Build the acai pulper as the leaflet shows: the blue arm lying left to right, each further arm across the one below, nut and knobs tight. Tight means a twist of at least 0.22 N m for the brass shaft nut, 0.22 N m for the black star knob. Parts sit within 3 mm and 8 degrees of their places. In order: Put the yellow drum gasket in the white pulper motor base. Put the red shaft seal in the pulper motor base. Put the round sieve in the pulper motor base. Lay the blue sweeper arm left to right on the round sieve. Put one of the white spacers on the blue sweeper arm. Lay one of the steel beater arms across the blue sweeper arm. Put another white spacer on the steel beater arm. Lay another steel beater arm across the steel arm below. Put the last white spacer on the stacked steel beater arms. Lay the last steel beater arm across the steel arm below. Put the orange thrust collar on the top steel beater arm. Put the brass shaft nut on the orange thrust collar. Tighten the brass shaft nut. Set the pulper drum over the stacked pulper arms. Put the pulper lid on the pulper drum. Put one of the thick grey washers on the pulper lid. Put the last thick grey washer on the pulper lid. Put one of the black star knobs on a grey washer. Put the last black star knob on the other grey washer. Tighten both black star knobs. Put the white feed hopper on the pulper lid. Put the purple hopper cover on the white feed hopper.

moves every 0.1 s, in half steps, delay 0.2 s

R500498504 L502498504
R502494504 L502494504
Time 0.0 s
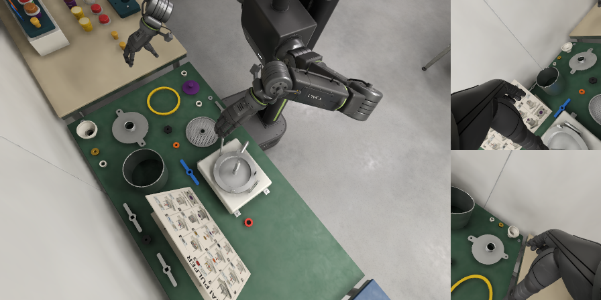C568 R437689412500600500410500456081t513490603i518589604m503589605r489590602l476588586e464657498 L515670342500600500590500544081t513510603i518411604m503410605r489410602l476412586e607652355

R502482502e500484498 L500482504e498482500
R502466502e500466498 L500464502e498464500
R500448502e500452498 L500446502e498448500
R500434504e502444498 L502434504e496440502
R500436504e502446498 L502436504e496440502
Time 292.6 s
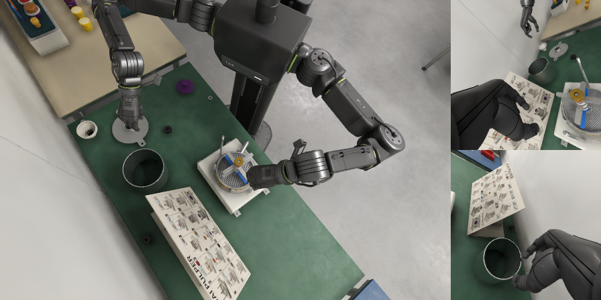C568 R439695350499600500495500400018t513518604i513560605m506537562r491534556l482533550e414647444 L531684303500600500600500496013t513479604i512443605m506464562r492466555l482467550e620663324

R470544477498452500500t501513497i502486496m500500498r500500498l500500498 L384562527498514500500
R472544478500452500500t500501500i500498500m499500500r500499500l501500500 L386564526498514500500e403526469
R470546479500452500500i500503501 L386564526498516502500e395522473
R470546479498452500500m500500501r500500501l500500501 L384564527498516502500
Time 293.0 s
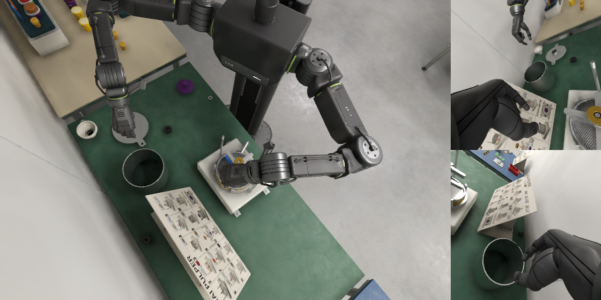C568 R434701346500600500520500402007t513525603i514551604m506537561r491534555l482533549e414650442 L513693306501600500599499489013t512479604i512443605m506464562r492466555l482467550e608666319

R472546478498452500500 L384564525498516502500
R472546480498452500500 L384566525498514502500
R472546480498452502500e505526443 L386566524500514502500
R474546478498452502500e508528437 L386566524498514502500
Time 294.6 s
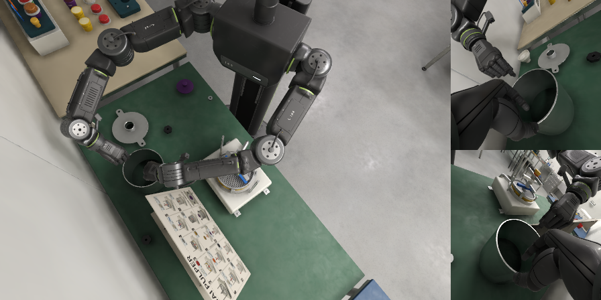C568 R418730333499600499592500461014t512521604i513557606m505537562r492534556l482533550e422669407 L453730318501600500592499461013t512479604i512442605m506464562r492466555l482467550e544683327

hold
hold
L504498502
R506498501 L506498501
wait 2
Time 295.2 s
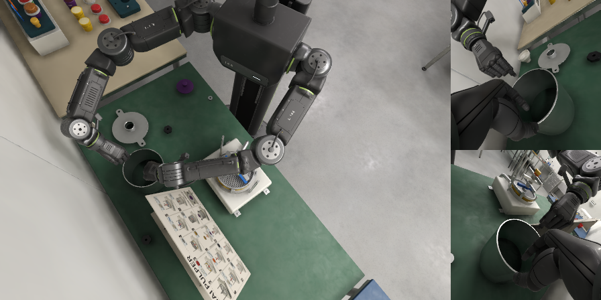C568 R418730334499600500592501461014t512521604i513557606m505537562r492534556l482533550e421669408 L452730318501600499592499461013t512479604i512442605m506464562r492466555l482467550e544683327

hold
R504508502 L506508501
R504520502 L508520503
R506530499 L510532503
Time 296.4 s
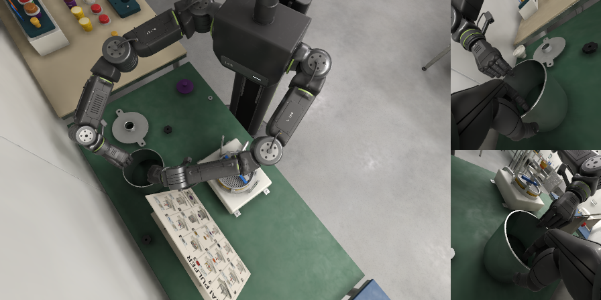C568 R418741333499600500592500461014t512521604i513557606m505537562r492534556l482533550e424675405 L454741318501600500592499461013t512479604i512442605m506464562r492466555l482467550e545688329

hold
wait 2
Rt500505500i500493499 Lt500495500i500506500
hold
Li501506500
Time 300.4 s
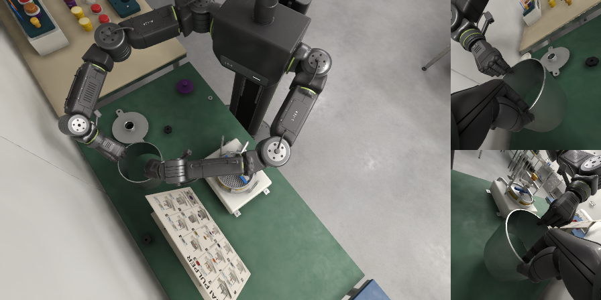C568 R420719333499600499592501461000t513535604i514543605m506538553r492535547l482535543e420664411 L456720318500600499592499461000t513464603i514455605m506462552r491465547l482465543e549677323

R562402515500506500500 L559400507500506500500
R572406518500508498500 L567406506502508500500
R580412519502508498500 L575412505502510500500e552460479
R584416517502508498500 L579416505502510500500e562448480
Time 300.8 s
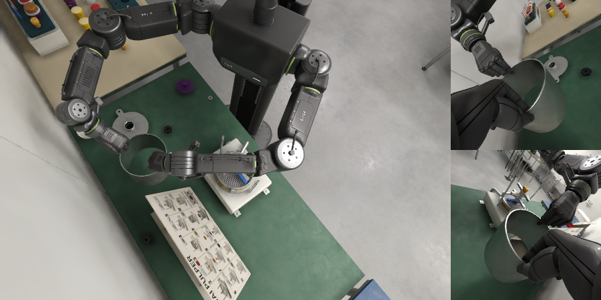C568 R429703335499600499591501458000t513535604i514543605m506538553r492535547l482535543e418656416 L464703319500600499591500459000t513464603i514455605m506462552r491465547l482465543e557671318

R586420516500508500500e500466504 L581420505500510498500e565432482
R588422516500510500500e503466512 L581422507500510498500e565432484
R590424518500510500500e505466508 L583422507502510498500e566436492
R592424516500510498500e508460501 L585424504502510500500e570436496
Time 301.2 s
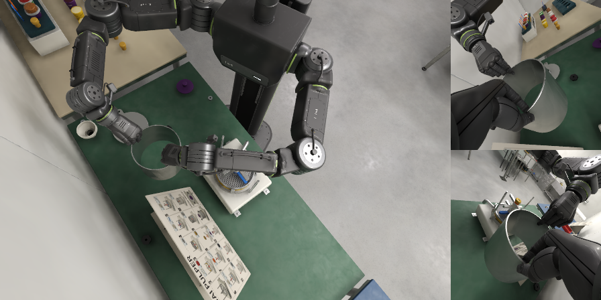C568 R441691337499600500589501454000t513535604i514543605m506538553r492535547l482535543e417650420 L475691320500600499589499454000t513464603i514455605m506462552r491465547l482465543e566664315

R596430513500508498500e512460495 L589428502502508500500e572438500
R599436509500508498500e515462487 L592434500502508500500e577446505
R603442505500506500500e518462478 L596440497502506500500e579448511
R605448503500506500500e522462472 L600448495500506500500e584452515
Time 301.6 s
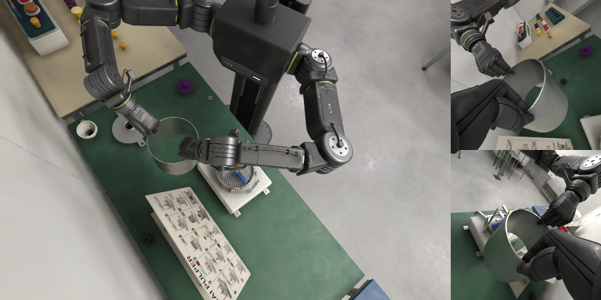C568 R459678340499600500586500448000t513534604i514543605m506538553r492535547l482535543e418642421 L491678320500600499586500449000t513464603i514456605m506462552r491465547l482465543e582651315

R606454500e525460466 L602454495500506498500e586460520
R608460500500504500500e531460461 L604460493500506498500e584468523
R608466498500504500500e534460457 L606464492502506498500e583478525
R608468496500504498500e538458456 L606466491e583480529
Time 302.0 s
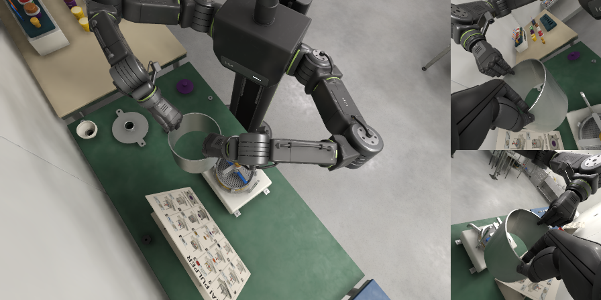C568 R476670340499600500584501446000t513534604i514543605m506538553r492535547l482535543e423635416 L508671319500600499584499446000t513464603i514456605m506462552r491465547l482465543e598643318

R610470496500504498500e544458454 L606468491502504500500e579484531
R610480496498504498500e548460454 L606476491500504500500e577490535
R608494496498504500500e550466451 L606490492500506500500e577506535
R596522497e544478452 L594518494e569522532
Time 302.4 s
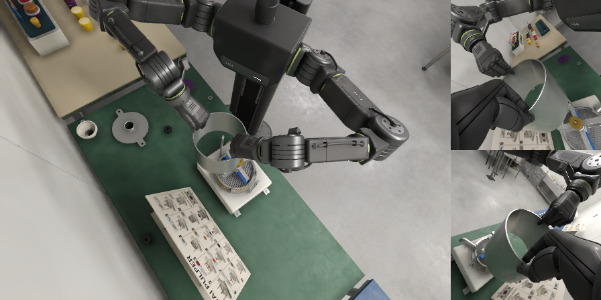C568 R493666339499600500583501444000t513534604i514543605m506538553r492535547l482535543e428629410 L524666317500600499583500445000t513464603i514456605m506462552r491465547l482465543e609641322

R576552499e534494455 L576550495e558534525
R550572500e521508464 L550570498e544538518
R524576502e510516473 L526576500e527532510
R506556503 L508558503
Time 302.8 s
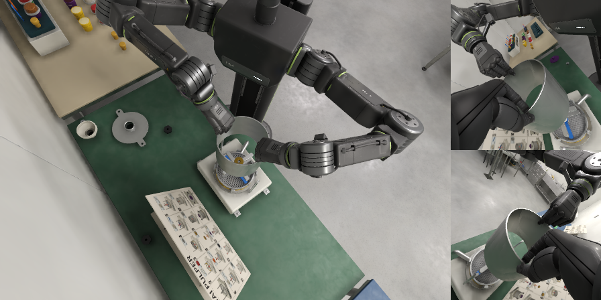C568 R510673337499600500582501443000t513534604i514543605m506538553r492535547l482535543e436625401 L541673316499600499582500443000t513464604i514456605m506462552r491465547l482465543e624646329

R501530506 L500532504
hold
hold
hold
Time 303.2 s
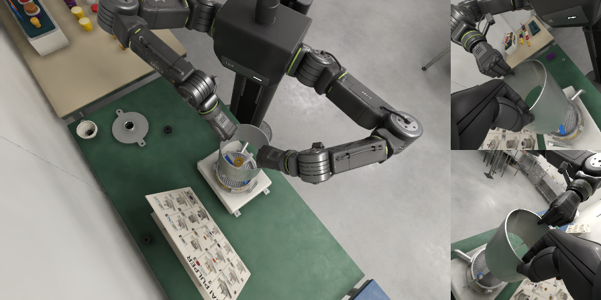C568 R511681337499600500582500442000t513534604i514543605m506538553r492535547l482535543e436626399 L542681315500600500582500443000t513464603i514456605m506462552r491465547l482465543e626649329

L500494504
hold
Rt502526486r499501500
R496496504
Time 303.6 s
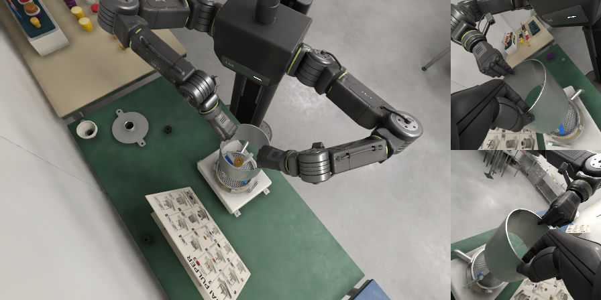C568 R511681337499600500582500443000t513534604i514543605m506538553r492535547l482535543e437627399 L542681315500600500582500443000t513464603i514456605m506462552r491465547l482465543e626649329

R495498507 L497494506
R495498507 L495494507
hold
hold
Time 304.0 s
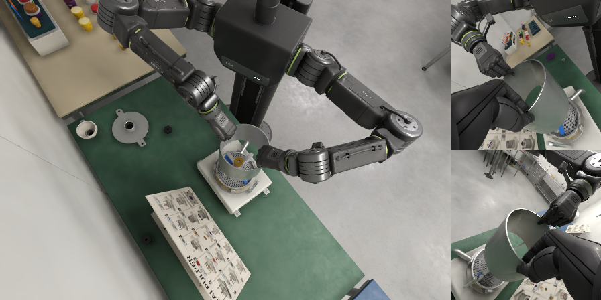C568 R510681337499600499582500443000t513534604i514543605m506538553r491536547l482535543e436627399 L541681316500600500582500443000t513464603i514456605m506462552r491465547l482465543e626649329

L500496504
hold
hold
R497508506 L497508506
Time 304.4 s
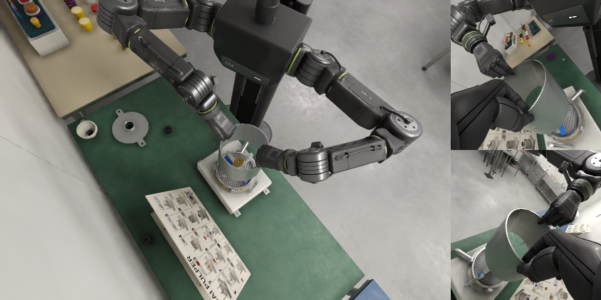C568 R510681338499600500582500443000t513534604i514543605m506538553r491536547l482535543e436627400 L541681316500600500582500443000t513464603i514456605m506462552r491465547l482465543e626649329

R493524507 L495522507
R493540507 L495540507
R496550504 L496550504
R499558506e501518486 L500558504
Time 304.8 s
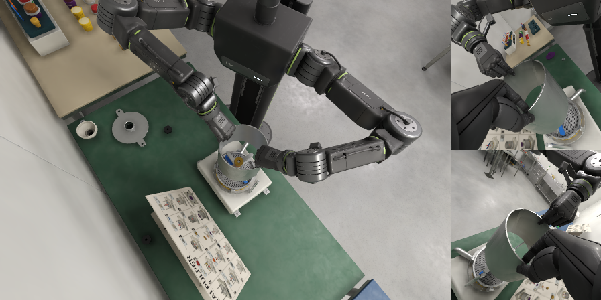C568 R509685338499600499582500442000t513534604i514543605m506538553r491536547l482535543e435628399 L541685316500600500582500443000t513464603i514456605m506462552r491465547l482465543e626650329

R501562506e505518484 L500560504
R501562506e503520484 L500562504
R498562504e502524482 L500560504t504476488i506526484r500499500
R498558504e504522482 L500558504
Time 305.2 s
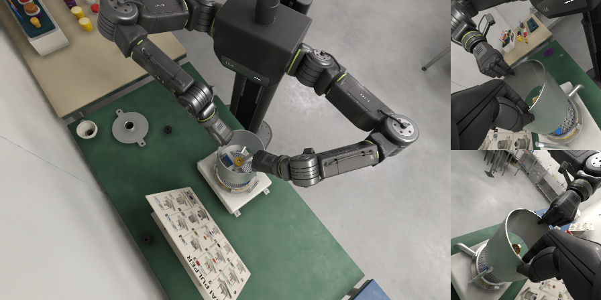C568 R509696338499600500582501443000t513534604i514543605m506538553r491536547l482535543e435631397 L541696316500600500582500443000t513464603i514456605m506462552r491465547l482465543e626653329

R498552504e505520484 L500552504
R499542506e505518486 L500542504
R499532506e503514490 L500530504
R499518506 L500516504
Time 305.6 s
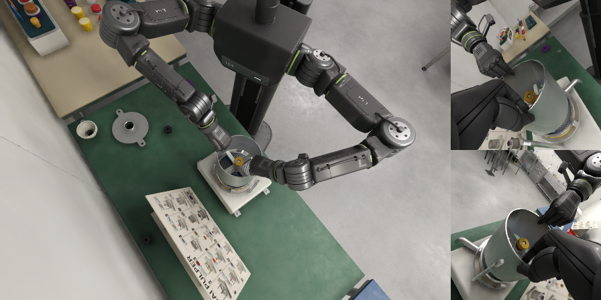C568 R509705338499600500582500443000t513535604i514543605m506538553r491536547l482535543e436634395 L541705316500600500582500443000t513464604i514456605m506462552r491464547l482465543e626656328

hold
hold
hold
R500508502 L502506500
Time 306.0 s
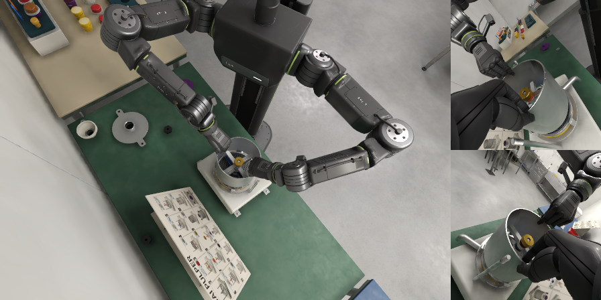C568 R509709338499600500582500443000t513535604i514543605m506538553r491536547l482535543e436636393 L541708316500600500582500443000t513464604i514456605m506462552r491464547l482465543e626657328

R500520500 L502518498
R500526500 L502524498
R500524500 L502522500
R498514502 L500512502
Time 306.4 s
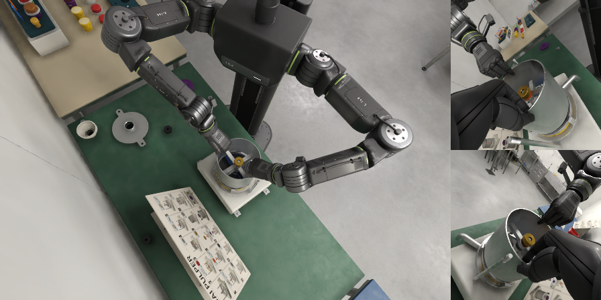C568 R509712337499600500582500443000t513535604i514543605m506538553r491536547l482535543e437637392 L541711316500600500582500443000t513464604i514456605m506462552r491464547l482465543e626658328

R498506504 L500504502
hold
hold
hold
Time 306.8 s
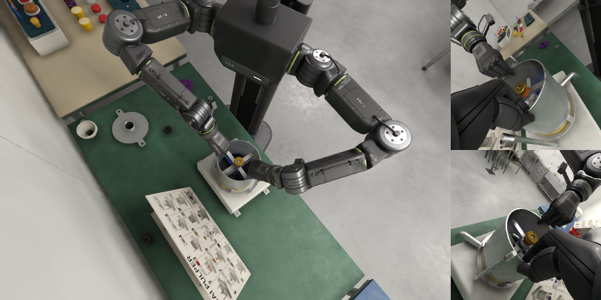C568 R510714337499600499582500443000t513535604i514543605m506538553r491536547l482535543e437638391 L541714315500600500582500443000t513464604i514456605m506462552r491464547l482465543e626659328

R498496504500500500500
hold
hold
hold
R500496504
hold
L500496504
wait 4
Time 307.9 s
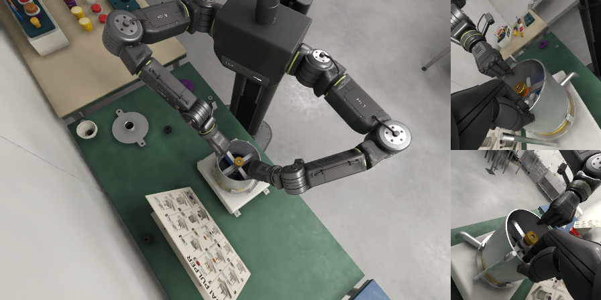C568 R510713337499600499582500443000t513534604i514543605m506538553r491536547l482535543e437638391 L541714315500600500582500443000t513465604i514456605m506462552r491464547l482465543e626659328

hold
R500498504t501521490i505477487 L498498504t503480490i505521488
Rt500508497i502491496 Lt501492497i502509496
Rt500499500i500501500 Lt500501500i500499500
Rt500499500i500501500 Lt500501500i500498500
Rt500499500i499501500 Lt500501500i499498500
R498500504t500498500i499501500 Lt500501500i499498500
Rt500495500i499505500m500500501r500500501l500500501 L500498502t500505499i499495500m500500501r500500501l500500501
Rt500489500i499513499m500498503r500499504l500500502 Lt500511499i499490500m500501504r500502503l501502502
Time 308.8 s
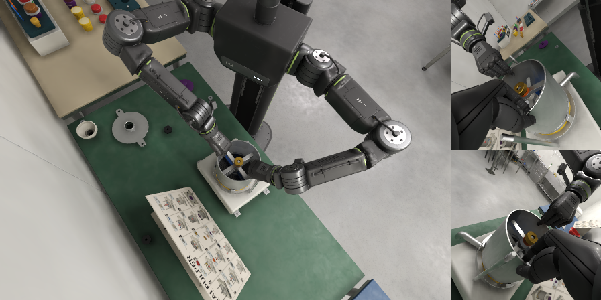C568 R510713337499600499582500443000t513532604i514546606m506538553r491536547l482535543e437638391 L541714316500600499582500443000t513468604i514454605m506462552r491464547l482465543e626659328

Rt500485500i499517499m500497505r500499503l500499502 Lt500510500m500502505r500501503l501502503
Rt500482501i499519500m500500504r500499505l501498505 Lt500506501m500501506r500501505l501502503
Rt500484500i500515500m500500505r500500503l500499503 Lm500500503l500501504
Rt500490500m500501505r500501503l500500503 Lm500500502
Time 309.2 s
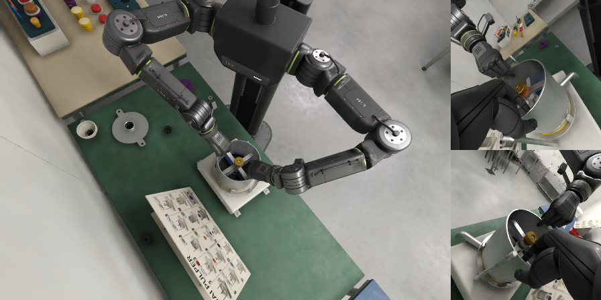C568 R510713337499600499582500443014t512520604i513559605m506535557r491535550l481534545e437638391 L541714316500600499582500443010t513477604i513445605m506464557r491465550l482467545e626659328

Rr500500502l500500501 Lm500500502r500500502
Ri500501500l501500501 Ll500500501
Rl501500501 Ll500500501
Rr500499501 Lm499500502r500500501
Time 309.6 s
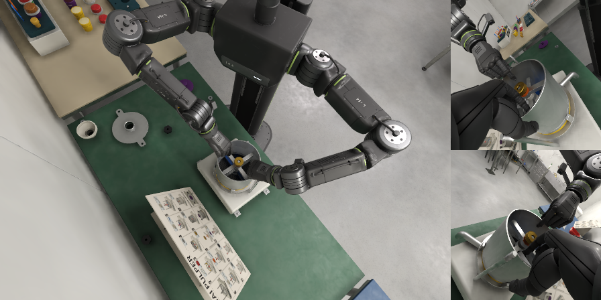C568 R510713337499600499582500443034t512508604i513571605m506537562r491535554l482533549e437638391 L541714316500600499582500443011t513478605i513444605m506464560r491465554l482468549e626659328

Rl500500501
Lr500501501
R500496502r500500501 L498496504500498500500m500499501
R498482504500502500500 L498480504500490500500
R494462505500504500500 L500456504500480500500
R483436512500506500500 L500432502500470500500
R466420519500506500500 L500414502500462500500
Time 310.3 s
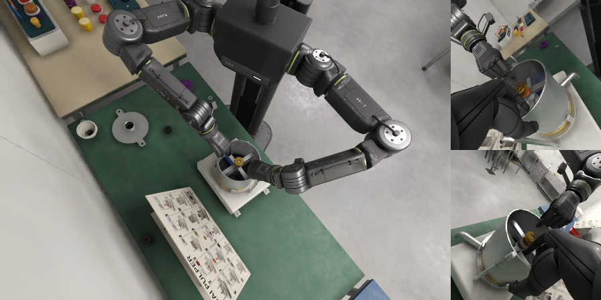C568 R510712337499600500582500442034t512508604i513571605m506537562r491534556l482533550e437637392 L541712316500600500584500445012t513478605i513443605m505464562r491466555l482468550e627658329

R437438532500506500500e452484571 L498406500500456500500
R410474544500506500500e441504584 L495404494500454500500
R394514550500508500500e436526588 L494410480500454500500
R388540552502508500500e436544590 L491418465500456500500
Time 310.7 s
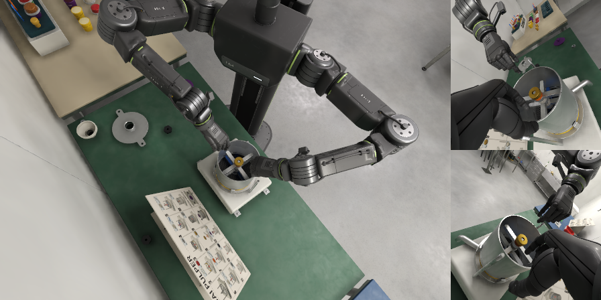C568 R503701340499600499579500439034t512508604i513571605m506537562r491534556l482533550e430634403 L541698315500600499594500465012t513478605i513443605m505463562r491466555l482468550e631655332

R388554550502508500500e444552587 L489440445500456500500
R390560550502508500500e450552591 L488464435500458500500
R392560550500508500500e460550590 L491484449500470500500
R394558550500508502500
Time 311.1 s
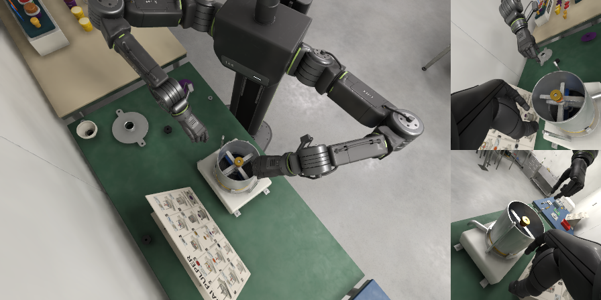C568 R484707348500600499576500435034t512508604i513571605m506537562r491534556l482533550e419642419 L540685308500600500600500491012t513478605i513443605m505463562r491466555l482468550e630651332

R394558552500508502500 L499498492
R392558552500508502500
R392558550502508500500
R392558550502508500500
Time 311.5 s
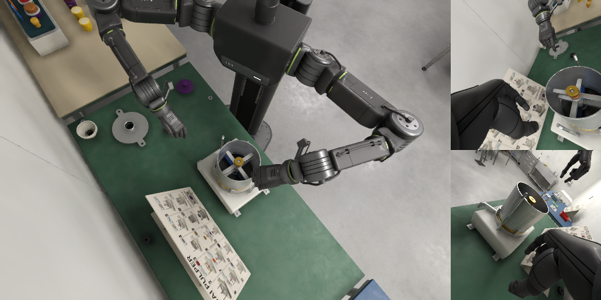C568 R465717356500600499573500432034t512508604i513571605m506537562r491534556l482533550e414651435 L539684303500600500600500501012t513478605i513443605m505463562r491466555l482468550e629651331

R394558548500508502500
R394558550500508502500
R394558550500508502500
R392556550500508502500
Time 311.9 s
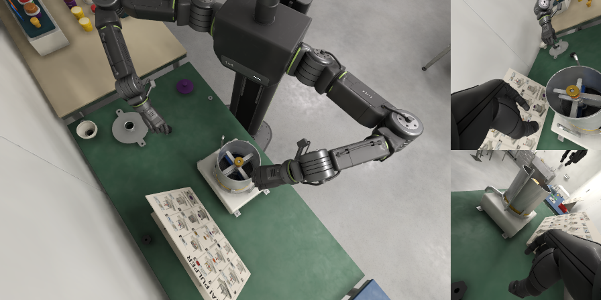C568 R447728365500600499570500428034t512508604i513571605m506537562r491534556l482533550e413659449 L539684303500600500600500501012t513478605i513443605m505463562r491466555l482468550e629651331

R392556548500508502500
R392558548500508502500
R396560548500508500500
R400560545500508500500
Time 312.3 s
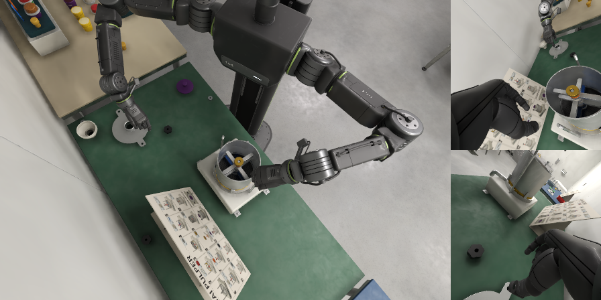C568 R430736372500600499567500426034t512508604i513571605m506537562r491534556l482533550e414663455 L539684303500600500600500501012t513478605i513443605m505463562r491466555l482468550e629651331

R417558538500506502500
R438554530500506502500
R465538517
hold
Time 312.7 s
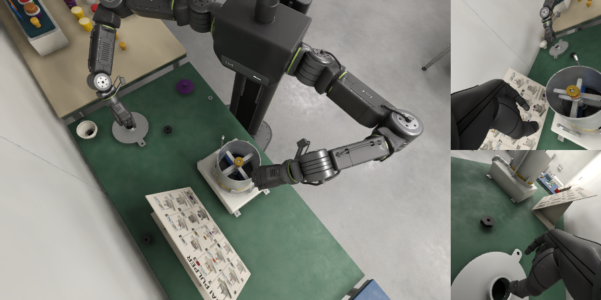C568 R411748380500600499563499423034t512508604i513571605m506537562r491534556l482533550e414667457 L539684303500600500600500501012t513478605i513443605m505463562r491466555l482468550e629651331

R498506502
hold
hold
hold
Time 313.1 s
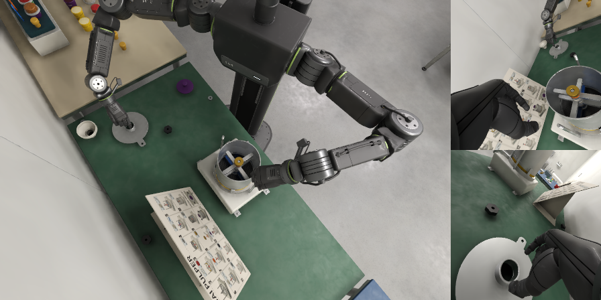C568 R408752381500600499562499422034t512508604i513571605m506537562r491534556l482533550e414668456 L539684303500600500600500501012t513478605i513443605m505463562r491466555l482468550e629651331

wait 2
R504498500 L504500502
L504500500
hold
R502498500
hold
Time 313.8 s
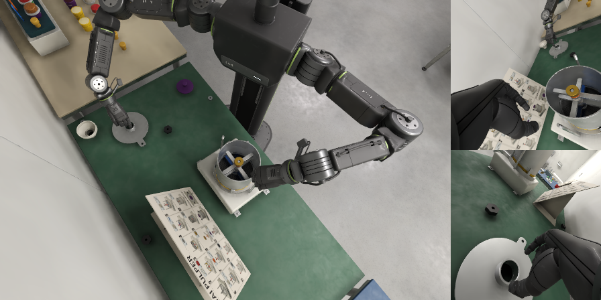C568 R409752381499600499562500422034t512508604i513571605m506537562r491534556l482533550e414668456 L539684303500600500600500501012t513478605i513443605m505463562r491466555l482468550e629651331

hold
R502508502
R502520502
R502532504
R502538504e498510480
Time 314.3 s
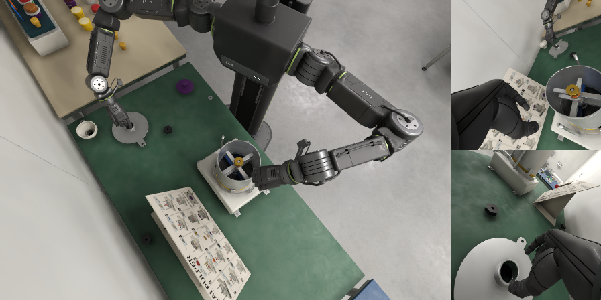C568 R409753381500600499562500422034t512508604i513571605m506537562r491534556l482533550e414669455 L539684303500600500600500501012t513478605i513443605m505463562r491466555l482468550e629651331

R500538502
R502534502
R500528502
R502522502
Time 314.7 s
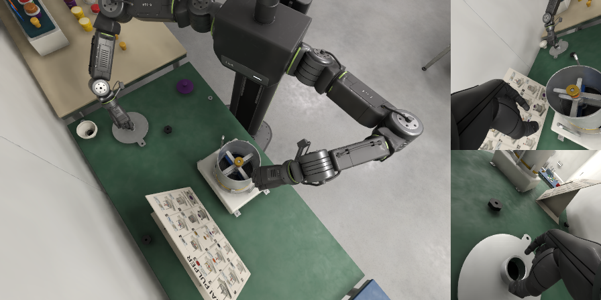C568 R409759381500600499562500422034t512508604i513571605m506537562r491534556l482533550e414671452 L539684303500600500600500501012t513478605i513443605m505463562r491466555l482468550e629651331

R502514502
hold
hold
hold
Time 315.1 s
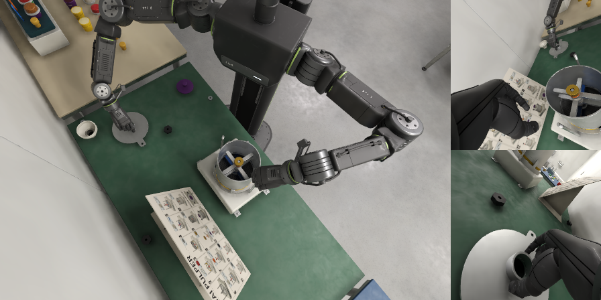C568 R409763381500600499562500422034t512508604i513571605m506537562r491534556l482533550e414672451 L539684303500600500600500501012t513478605i513443605m505463562r491466555l482468550e629651331

Rt500503500i500497500
Rt500505500i500494500
Rt500505500
Rt501500500i500495500
Rt500504500i500496500
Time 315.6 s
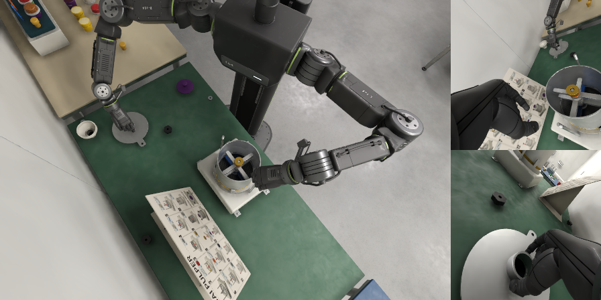C568 R409763381499600499562500422029t512510604i513567605m506537562r491534556l482533550e414672451 L539684303500600500600500501012t513478605i513443605m505463562r491466555l482468550e629651331

Rt501516498i502485498m500500498r500500498l501500499
Rt502528494i503475494m500500497l501500498
Rt502531492i503472491r500500497
Rt502532491i503470490m500500497l501500498
Rt503531491m500500497r500500498l500500498
Rt503528493i505474493r500500498 L502500502
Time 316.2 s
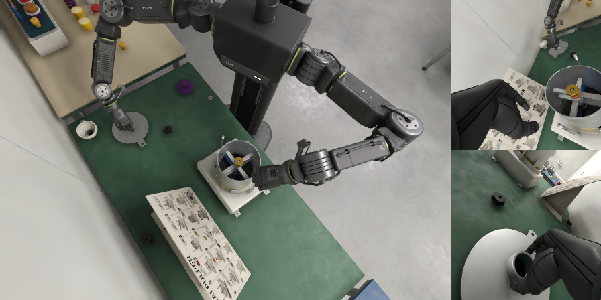C568 R409763381499600499562500422026t512512604i511564605m506537559r491534553l482533548e414672451 L539684303500600500600500501012t513478605i513443605m505463562r491466555l482468550e629651331

Rt503524495i504477495m500500497r500500498l500500498
Rt503527493i504474493r500500498
Rt502519496i502482496m500500498r500500498l500501498
Rt501515498i502486498m500500498r500501498
Rr500501498l500501498
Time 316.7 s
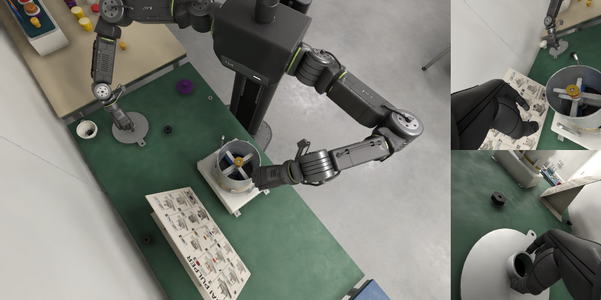C568 R409763381499600499562500422026t512512604i512565605m506537555r492534550l482534545e414672451 L539684303500600500600500501012t513478605i513443605m505463562r491466555l482468550e629651331

Rm500501498r500501498
Rl500501499
R502496500
R504478500
R512454497t501517497i501484497r500501499
R527428488t502519496i501483496
